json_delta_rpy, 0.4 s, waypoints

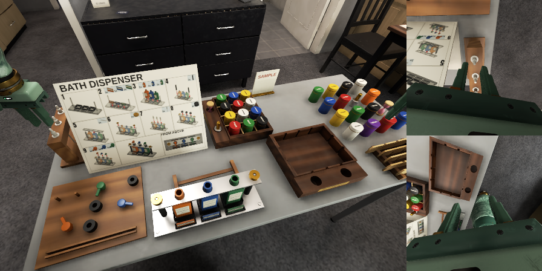R 416 -423 310, 1 1 -100, -71 -71 -1, 59. L 532 467 188, 0 0 -100, -3 100 0, 26. Base. Head 0 51. Camera 152 0 592, 63 0 -78, 0 -100 0

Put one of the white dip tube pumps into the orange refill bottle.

{"right": {"position": {"x": -0.1, "y": -0.1, "z": 0.0}}, "left": {"position": {"x": 1.3, "y": 1.5, "z": -52.2}}, "base": {"forward": 0.0, "left": 0.1, "turn_left": 0.0}}
